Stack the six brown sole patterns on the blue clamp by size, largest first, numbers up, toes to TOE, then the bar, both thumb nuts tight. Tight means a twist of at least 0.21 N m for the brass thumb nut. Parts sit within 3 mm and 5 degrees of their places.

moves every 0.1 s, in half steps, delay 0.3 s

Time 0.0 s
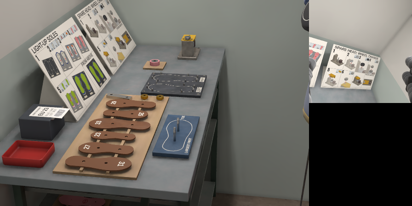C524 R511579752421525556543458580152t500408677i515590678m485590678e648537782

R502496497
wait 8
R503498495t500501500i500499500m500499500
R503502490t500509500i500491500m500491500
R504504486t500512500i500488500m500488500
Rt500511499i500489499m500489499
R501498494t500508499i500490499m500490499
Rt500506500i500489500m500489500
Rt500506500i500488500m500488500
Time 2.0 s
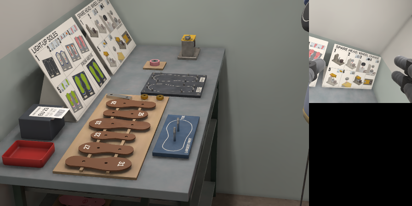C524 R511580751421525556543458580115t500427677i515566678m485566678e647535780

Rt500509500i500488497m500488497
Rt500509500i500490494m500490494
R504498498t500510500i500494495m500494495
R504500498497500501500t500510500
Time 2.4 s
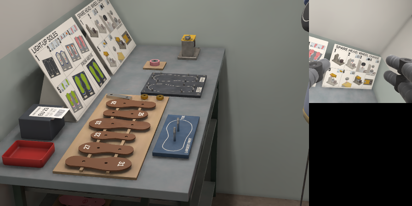C524 R511580750421525556543458580091t500437677i515551678m485551678e647535780

R504504498t500511495
R503506499495502501500t500503500i500497499m500497499
R503510502492502502500t500501499i500500499m500500499
R503514502490502501500t500504500i500498500m500498500
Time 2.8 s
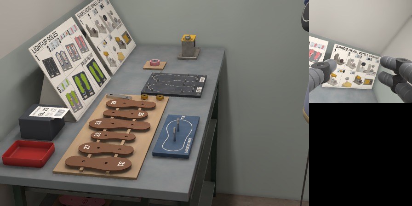C524 R511581750421525556543459580070t500449677i515542672m485542672e647536781

R503518502489502503500t500512497i500494499m500494499
R503520502487502502500t500501498i500501501m500501501
R502524501485502503500t500499500i500501500m500501500
R502526501485504503500t500496498i500504501m500504501
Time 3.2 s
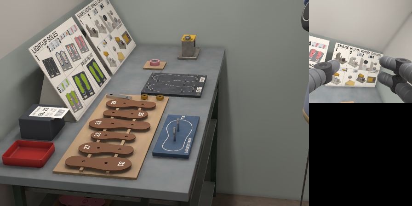C524 R511584751422528555545464582063t500455675i515541672m485541672e647539783

R502530501482504503500t500499497
R501532498480504502500i500502500m500502500
R501536498477504503500
R498540496477504503500e497560529
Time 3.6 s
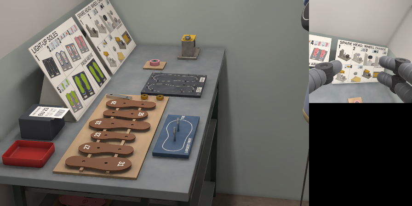C524 R511589752422532554547472584062t500456673i515541672m485541672e647543785

R497542494477504503500e494566531
R496544491475504504500e494564526
R496546486473504503500e495562525
R494548483471504502500e493564524
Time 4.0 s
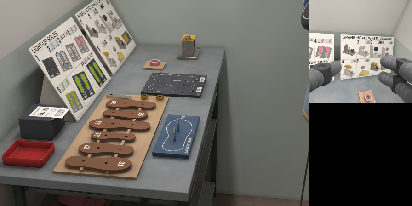C524 R510599752423539550550489586064t500456670i515543672m485543672e645554790

R493550480471504502500e492562521
R492552474470504503500e489564519
R490552469468504502500e485562517
R488552465468504500500e482558515
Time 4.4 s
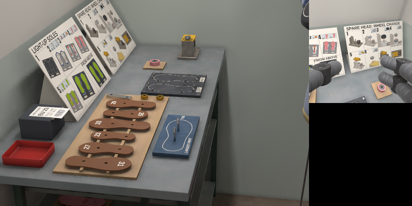C524 R509609750423546544552507585064t500456670i515543672m485543672e643565794

R486552460468504500500e480558514
R485552454468504500500e479556513
R485552447468504500500e475552511
R485552443466504499500e474550508
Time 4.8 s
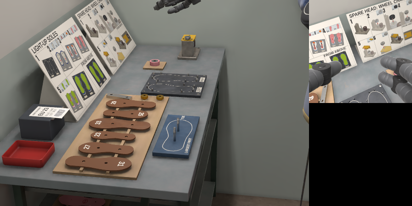C524 R506621744424554535555527579064t500456670i515543672m485543672e637578798

R483550437466504499500e471550506
R484546433466504499500e470544503
R482544427465502496500e468538500
R483542421466502494500e465536500
